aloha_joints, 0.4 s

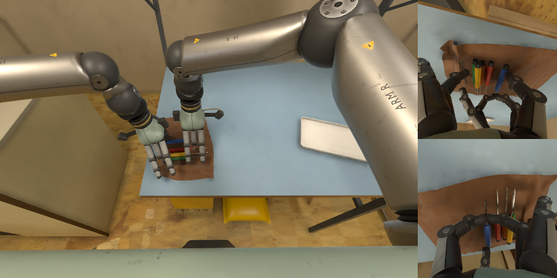R joints 103 -3 -117 79 -67 26 -13, 504 47 26, -14 -1 -99, -99 -7 14, 0, tips 0 -9 129, 23 91 139, 0 5 130, -23 86 141. L joints 97 46 -105 118 -64 3 -11, 465 136 42, 3 -26 -97, 99 12 -1, 66, tips 0 43 145, 23 -101 131, 0 -41 147, -23 -102 129. Torso joints 679. Base. Camera 127 1 575, 57 -1 -82, -1 -100 0
[1.691, 0.807, -1.831, 2.061, -1.122, 0.049, -0.197, 0.52, 0.000, 0.043, 0.145, 0.023, -0.101, 0.131, 0.000, -0.041, 0.147, -0.023, -0.102, 0.129, 1.792, -0.051, -2.042, 1.371, -1.169, 0.445, -0.218, 0.00, 0.000, -0.009, 0.129, 0.023, 0.091, 0.139, 0.000, 0.005, 0.130, -0.023, 0.086, 0.141, 0.679, 0.000, 0.000, 0.000]

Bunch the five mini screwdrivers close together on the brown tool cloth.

[1.679, 0.804, -1.835, 2.062, -1.113, 0.035, -0.197, 0.52, 0.000, 0.042, 0.145, 0.023, -0.103, 0.129, 0.000, -0.041, 0.147, -0.023, -0.102, 0.129, 1.784, -0.106, -2.076, 1.234, -1.248, 0.675, -0.340, 0.00, 0.000, -0.007, 0.127, 0.023, 0.092, 0.138, 0.000, 0.001, 0.128, -0.023, 0.083, 0.143, 0.679, 0.000, 0.000, 0.000]
